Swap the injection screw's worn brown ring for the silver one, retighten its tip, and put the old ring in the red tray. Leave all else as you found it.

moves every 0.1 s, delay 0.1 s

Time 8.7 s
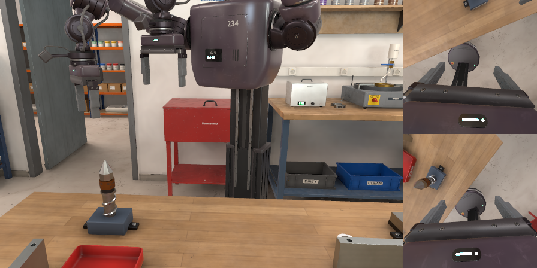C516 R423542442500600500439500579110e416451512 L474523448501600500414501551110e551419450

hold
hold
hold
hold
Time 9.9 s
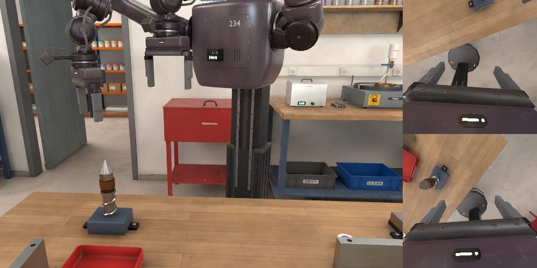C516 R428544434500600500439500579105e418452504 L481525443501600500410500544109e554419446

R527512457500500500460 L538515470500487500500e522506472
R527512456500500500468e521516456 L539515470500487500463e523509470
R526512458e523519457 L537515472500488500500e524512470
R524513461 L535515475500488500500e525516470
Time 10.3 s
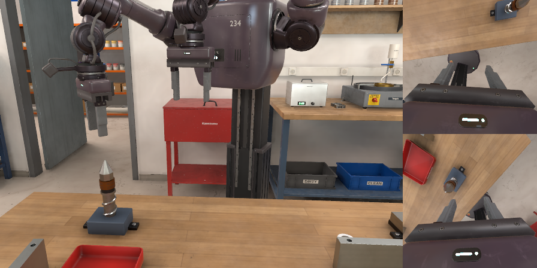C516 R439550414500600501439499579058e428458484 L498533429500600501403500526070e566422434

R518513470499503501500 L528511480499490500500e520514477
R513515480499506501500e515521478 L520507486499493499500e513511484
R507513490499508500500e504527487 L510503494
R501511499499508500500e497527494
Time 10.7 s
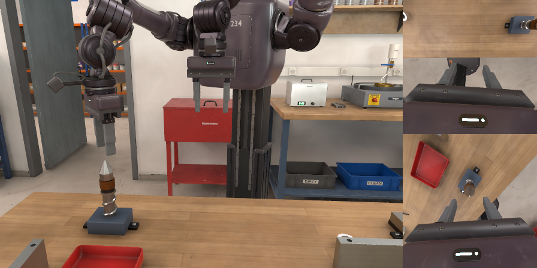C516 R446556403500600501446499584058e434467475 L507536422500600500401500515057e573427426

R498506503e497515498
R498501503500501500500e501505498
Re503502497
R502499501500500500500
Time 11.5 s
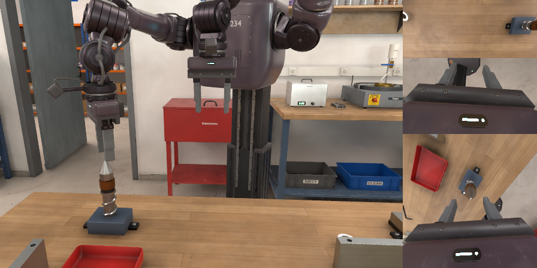C516 R445558404500600500449500586058e433470475 L507536422501600500401501515057e573427427

R499500503 L500499503
hold
R500499502
hold
hold
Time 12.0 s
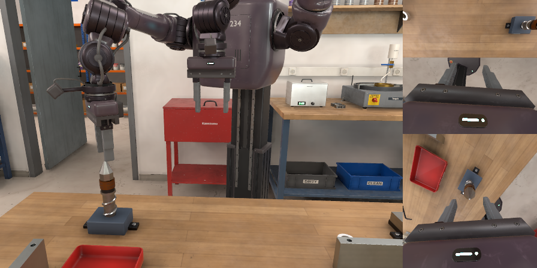C516 R445558404500600500449500586058e433470475 L507536423501600500401501515057e573427427

R500507501500504500490e500514497
R500515500500507500500e498530496
R500520500500508500500e499535496
R499522501500508500500e501534497 Le498502500
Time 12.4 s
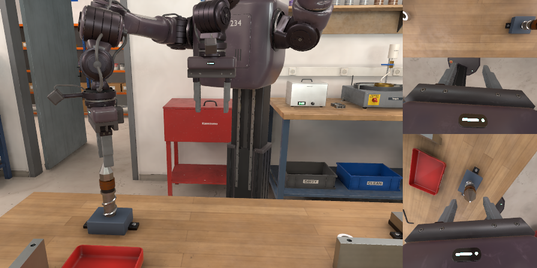C516 R445564404500600500456500590056e432480474 L507536423501600500401501515057e573427427

R499521502500505500500e502526497
R500516502
R501509502
hold
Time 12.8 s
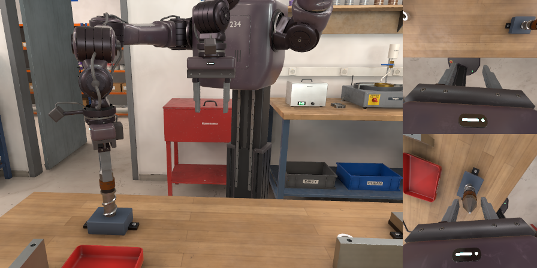C516 R444571404500600501461499592048e431487474 L506536423501600500401501515057e573427427

hold
R501499501500500500460
R501499501500500500460
R501499502500500500460
hold
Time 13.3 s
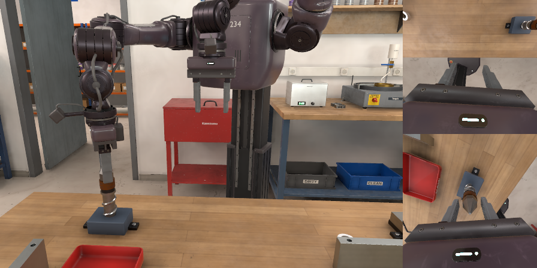C516 R444571404500600501461499592046e432488474 L506536423501600500401501515057e573427427

R500499501499500500462
hold
hold
hold
hold
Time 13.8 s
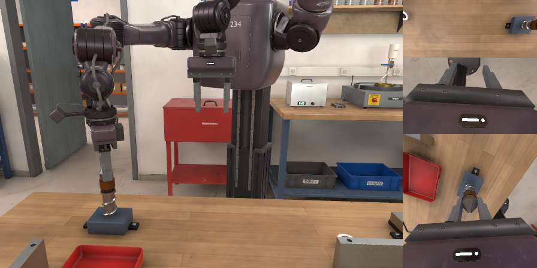C516 R444571404500600500461500592031e432488474 L507536423501600500401501515057e573427427

hold
R501499501500478500500e504485496 L500499501500478500500e501510487
R500499501500455500500e506476495 L501499501500456500500e504517479
R500499501500446500500 L501500501500450500500
R500499501500445500500 L501500500499449500500
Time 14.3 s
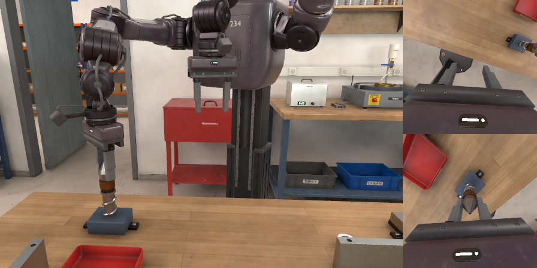C516 R444571404500600501419500559031e433481473 L507536423500600500407501464057e575432421

R500498501500446500500e505488497 L500499501499449500500
R500498501500447500500 L499499502500449500500
R500498501500447500500 L500500501500449500500
R501498501500447500500 L501500501499449500500e500508493
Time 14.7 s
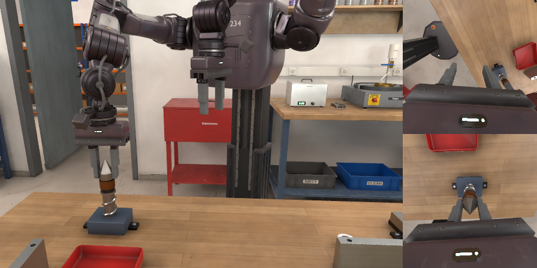C516 R444571404500600500402500481031e434476473 L507536423500600500459501409057e576436417

R501498501500446500500 L501499501499449500500
R501498501500446500500 L500499502500449500500
R501498501500447500500 L500500501500448500500e499509493
R501498501501447500500e507495496 L501500501500449500500
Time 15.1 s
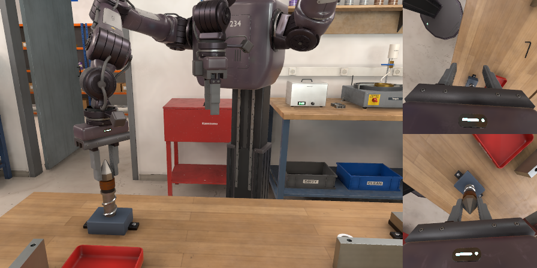C516 R444571404500600500439500421031e435472473 L506536423500600500527500404057e577439414

R501498501501447500500e504500497 L501499501500449500500
R501498501501447500500e503502497 L501499501499449500500e498504497
R501498501501447500500e503501498 L501500501499449500500
R501498502501447500500e504501497 L501500502500449500500
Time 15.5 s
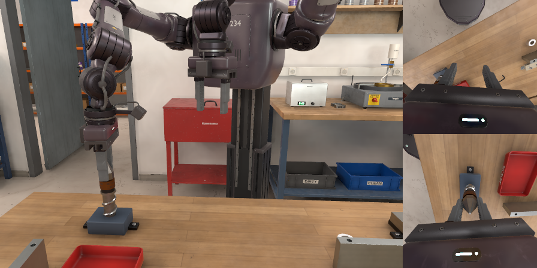C516 R444571404500600500525500403031e436470473 L507536423500600500592500460057e577442412

R501498502501447500500e503503497 L501499501500449500500
R501498502501447500500e503503497 L501499501500449500500
R501497502501446500500e505501496 L501499502500449500500
R501497502501447500500e504501496 L501500502500449500500e497502499
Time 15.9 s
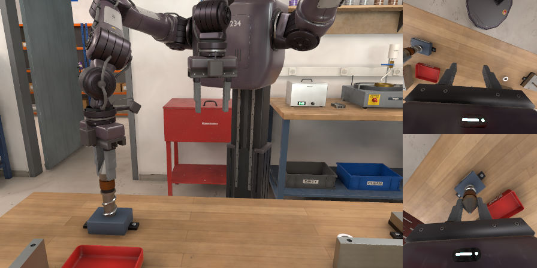C516 R444571404500600500588500452031e436470473 L507536423500600500593500536057e577446410

R501497502500447500500e504501497 L501500501499449500500e497498501
R501497502500447500500e504501497 L501499502499449500500e497496503
R500497502500446500500e504503496 L501499502500449500500
R500497502500446500500e503502497 L500499502500449500500e497504497
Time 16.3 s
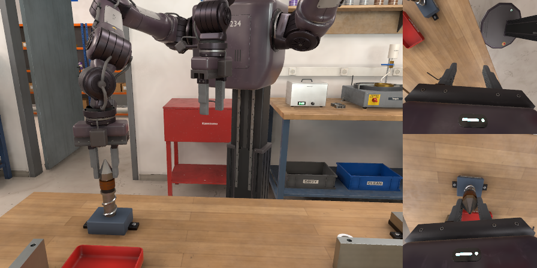C516 R445571404500600500595500532031e436470472 L507536422500600500540500592057e577445411

R500497502500447500500e503500497 L500500501500449500500e497498501
R500497502500447500500e504500497 L501499501500449500500e498497502
R500497502500447500500e503502497 L501499502500449500500
R500497501500447500500 L500500502500452500500
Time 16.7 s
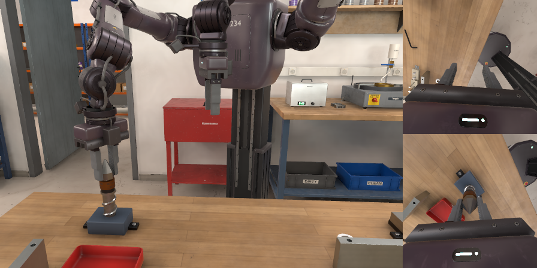C516 R445571404500600500542500591031e436470472 L507536422500600500464500593057e577445410

R500497501500447500500 L500500502500471500500
R500497501500448500500 L501499502500490500500
R500497501500452500500 L501499501
R500497501500456500500e514486496
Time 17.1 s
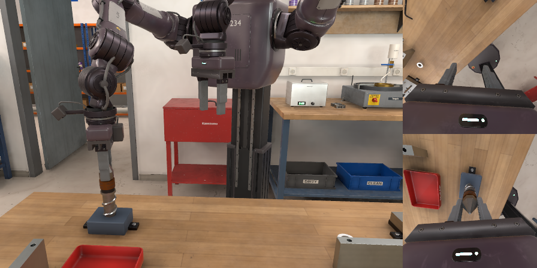C516 R445571404500600500466500594031e439464472 L507536423500600500440500580057e577446409

R500497501500467500511e519482495
R500497501500484500500
hold
hold
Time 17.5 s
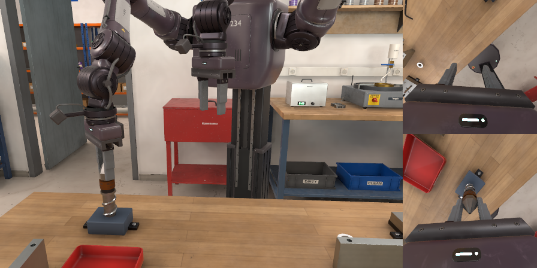C516 R445571404500600500439500579033e444459471 L507536422500600500441500580057e577446409

R500497501500500500500
hold
R501500502500511500500
R501501502500533500500
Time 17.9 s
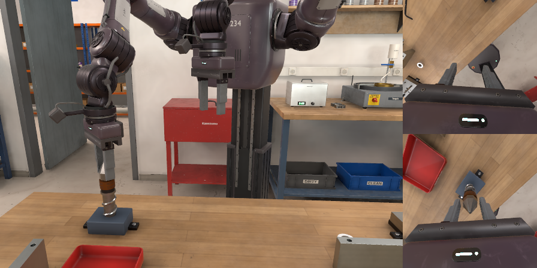C516 R444570404500600500441500580042e444459471 L507536422500600500441500580057e577446409

R500501502500548500500
R500501502500553500500e486524501
R500500502500554500500e484529502
R499500503500555500500
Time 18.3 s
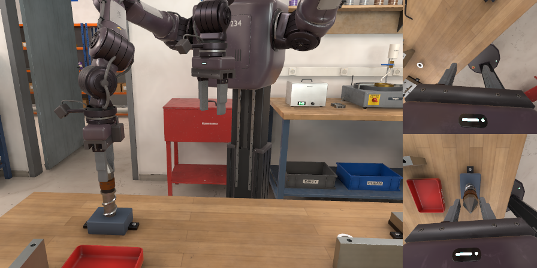C516 R445571403500600500509500600042e439465472 L507536422500600500441500580057e577447409

R500500502500555501500
R501499502500554500500
R501499502500554500500
R501500502500554500500
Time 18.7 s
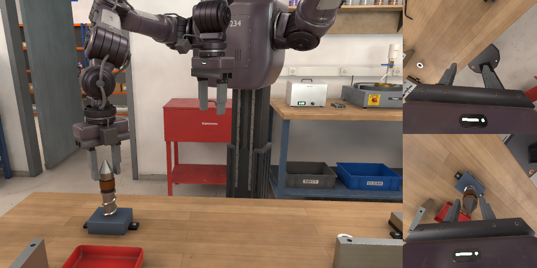C516 R444571404500600500586500551042e434475473 L507536422500600500441500580057e577446409

R501500501500554500500e499511499
R500499501500554500500
R500499501500555501500e503505497
R501499502500555501500e502502498
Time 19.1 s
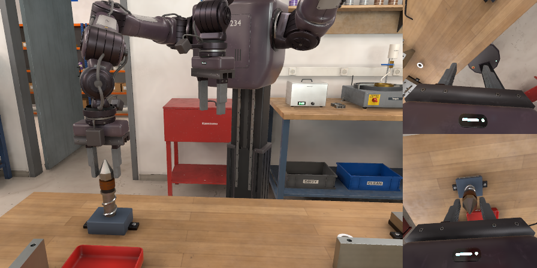C516 R444571404500600500596500470042e433478473 L507536422500600500441500580057e577446409

R501498502500554500500e504500497
R500499502500554500500e502501498
R501499501499554501500e502502498
R500500501500555500500e505500496
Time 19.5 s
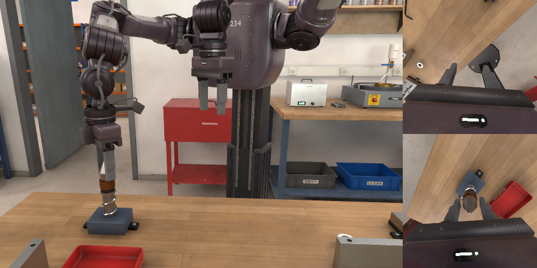C516 R444571404500600500542500409042e433478474 L507536422500600500441500580057e577446409

R500500502500555500500e505501496
R500498501500555501500e502502498
R501499502500555500500e502502498
R501500502500554500500e502502498
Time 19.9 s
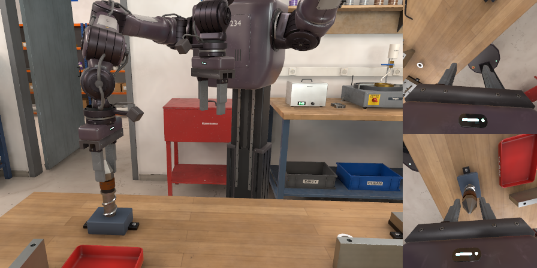C516 R444571404500600500460500408042e433478473 L507536422500600500441500580057e577446409

R500499502500554500500e502502498
R500499501500555500500e504500497
R501499501500555500500
R501499502500554501500e502502498
